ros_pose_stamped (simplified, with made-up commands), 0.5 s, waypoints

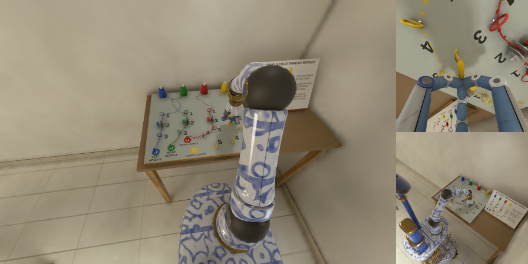R 548 -117 835, 14 -14 -98, 97 20 11, 0, tips 0 -8 133, 7 4 133, -7 4 132. Base. Head -6 51. Camera 15 142 1426, 62 -7 -78, -11 -99 0
pose: {position: {x: 0.5481, y: -0.1171, z: 0.8351}, orientation: {x: 0.634, y: 0.767, z: -0.011, w: 0.097}}
gripper: {position: 0.0000}
thumb: {thumb_x: 0.0000, thumb_y: -0.0078, thumb_z: 0.1325}
index: {index_x: 0.0074, index_y: 0.0037, index_z: 0.1326}
middle: {middle_x: -0.0065, middle_y: 0.0037, middle_z: 0.1321}
base: {forward: 0.0000, left: 0.0000, turn_left: 0.000}
head: {pan: -0.113, tilt: 0.897}

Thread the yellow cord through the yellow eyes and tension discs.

pose: {position: {x: 0.5616, y: -0.1068, z: 0.8346}, orientation: {x: 0.491, y: 0.864, z: 0.004, w: 0.109}}
thumb: {thumb_x: 0.0000, thumb_y: -0.0057, thumb_z: 0.1313}
index: {index_x: 0.0049, index_y: 0.0002, index_z: 0.1297}
middle: {middle_x: -0.0041, middle_y: 0.0023, middle_z: 0.1302}
base: {forward: -0.0002, left: 0.0001, turn_left: 0.000}
head: {pan: -0.111, tilt: 0.897}
